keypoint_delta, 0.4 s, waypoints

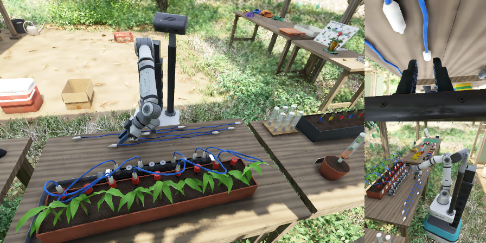R -262 682 657, -69 70 -17, 24 -1 -97, 23. Base. Camera 726, 4 64 77, 100 -6 0

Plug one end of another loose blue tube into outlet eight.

R468526489499500499499500499 B500500500
